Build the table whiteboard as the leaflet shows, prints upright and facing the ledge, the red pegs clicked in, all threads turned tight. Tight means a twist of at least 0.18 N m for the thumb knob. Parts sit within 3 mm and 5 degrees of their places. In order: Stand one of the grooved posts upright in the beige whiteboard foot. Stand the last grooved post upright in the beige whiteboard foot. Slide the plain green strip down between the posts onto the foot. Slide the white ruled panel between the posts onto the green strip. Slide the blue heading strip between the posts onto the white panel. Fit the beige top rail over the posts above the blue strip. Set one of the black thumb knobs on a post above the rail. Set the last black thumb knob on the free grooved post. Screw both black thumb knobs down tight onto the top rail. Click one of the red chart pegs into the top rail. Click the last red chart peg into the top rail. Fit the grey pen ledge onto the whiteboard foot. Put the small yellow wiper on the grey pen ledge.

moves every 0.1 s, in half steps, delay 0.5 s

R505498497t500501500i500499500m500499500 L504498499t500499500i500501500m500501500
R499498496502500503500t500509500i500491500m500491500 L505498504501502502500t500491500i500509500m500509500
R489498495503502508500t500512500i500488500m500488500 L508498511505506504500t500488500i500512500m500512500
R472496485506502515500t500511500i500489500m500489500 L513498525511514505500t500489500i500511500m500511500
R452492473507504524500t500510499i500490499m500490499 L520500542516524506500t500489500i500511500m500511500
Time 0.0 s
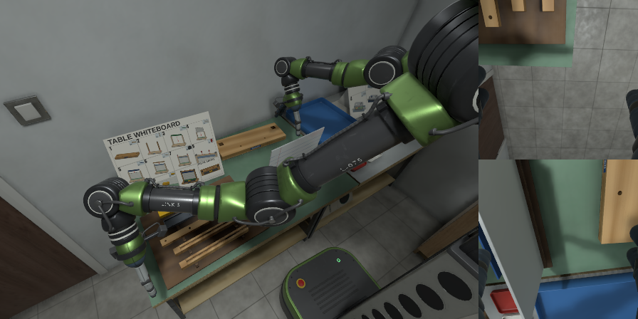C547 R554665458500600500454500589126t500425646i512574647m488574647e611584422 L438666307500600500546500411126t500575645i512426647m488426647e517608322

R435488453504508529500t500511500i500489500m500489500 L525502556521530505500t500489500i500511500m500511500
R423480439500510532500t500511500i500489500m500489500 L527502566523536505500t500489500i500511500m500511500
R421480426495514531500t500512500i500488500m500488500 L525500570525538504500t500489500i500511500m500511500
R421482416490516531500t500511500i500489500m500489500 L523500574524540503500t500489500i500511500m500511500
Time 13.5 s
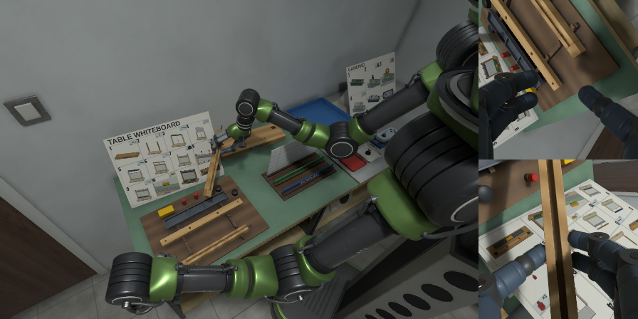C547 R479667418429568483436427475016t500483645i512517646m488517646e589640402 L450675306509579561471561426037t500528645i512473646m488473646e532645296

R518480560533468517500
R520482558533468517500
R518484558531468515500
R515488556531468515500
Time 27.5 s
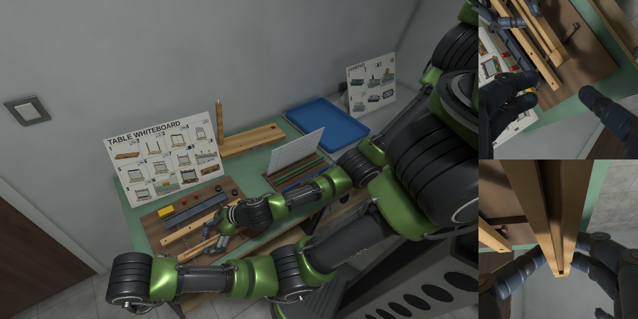C547 R474697335443574464554500416016t500484645i512517646m488517647e594642373 L450675306509579561471561426037t500528645i512473646m488473646e532646296

R518490534503500491500
R529484564508502485500
R541478590511502480500
R549474609514502473500
R555472621515500471500
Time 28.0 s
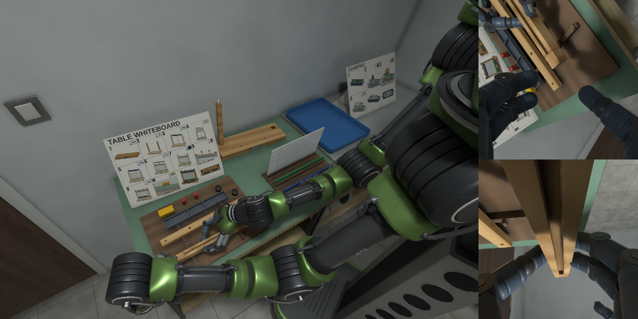C547 R474695335444574464554500416016t500484645i512517646m488517647e594642373 L450675306509579561471561426037t500528645i512473646m488473646e532646296

R555472625515500469500
R556472627515500469500
R556474627515500467500t500514495
R556476627517500467500
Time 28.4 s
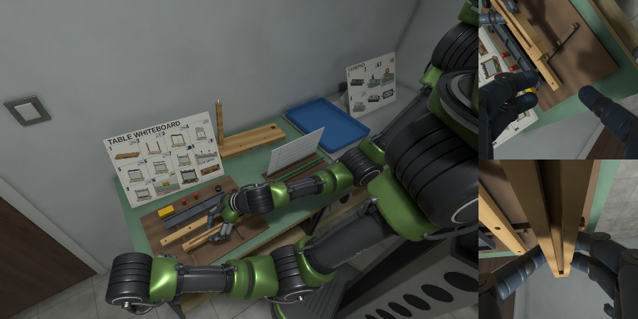C547 R478693346450581468553499415016t500484645i512517646m488517647e597644376 L450675306509579561471561426037t500528645i512473646m488473646e532646296

R554476627517502467500
R554478627517502467500
R554478629517502467500
R554478629517502467500
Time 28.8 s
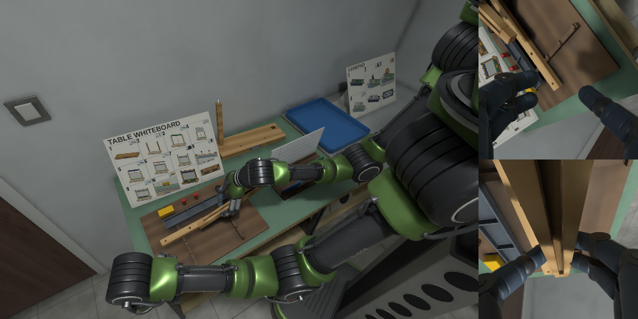C547 R487689367465590475552497415016t500484645i512517646m488517647e601646382 L450675306509579561471561426037t500528645i512473646m488473646e532646296

R554480629519502466500
R554482629519502466500
R554484629517500469500
R554484629517500469500
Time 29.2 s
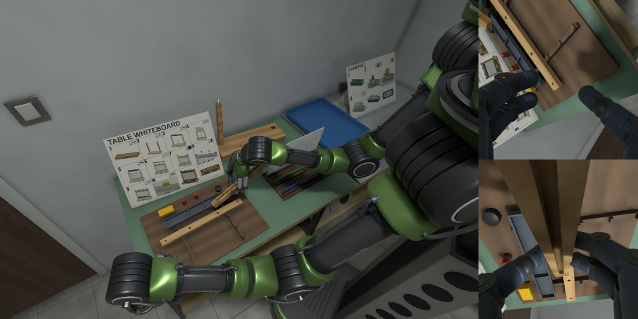C547 R496685388482597484551495414017t500483645i512517646m488517647e601646387 L450675306509579561471561426037t500528645i512473646m488473646e532645296

R554486629517502469500
R554488629517502469500
R554490629517502471500
R554490629515502471500
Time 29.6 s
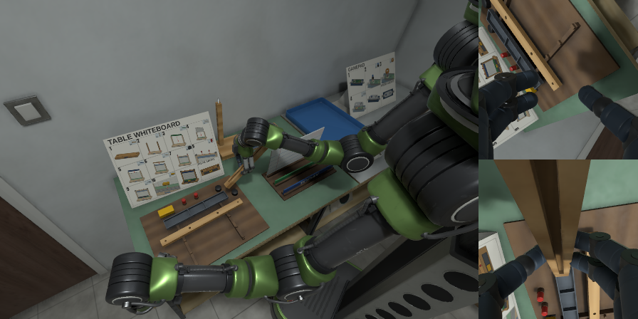C547 R505682410501600494549494413017t500483645i512517646m488517647e598645392 L450675306509579561471561426037t500528645i512473646m488473646e532646296

R554490629515502471500
R556492629515502471500
R556494629517502471500
R556496629518502473500
